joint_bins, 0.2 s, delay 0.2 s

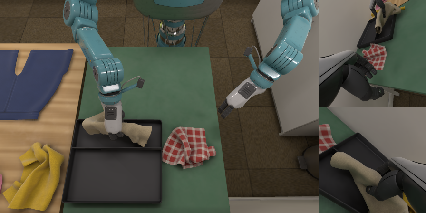R joints 47 23 -37 82 18 -72 37, 619 -216 71, 0 0 -100, 99 -10 -1, 0, tips 15 42 122, 21 56 124, 4 58 124. L joints 49 33 -43 91 57 -66 -12, 553 156 97, 0 0 -100, -67 74 0, 36, tips 15 -22 124, 21 -72 126, 4 -72 126. Torso joints 289. Base. Camera 795 -90 699, -38 1 -93, 2 100 1

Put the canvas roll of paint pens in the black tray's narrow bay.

128 123 126 114 124 138 127 1 128 128 128 128 128 128 128 128 128 128 128 128 128 128 128 128 95 128 128 128 128 128 128 128 128 128 128 128 128 128
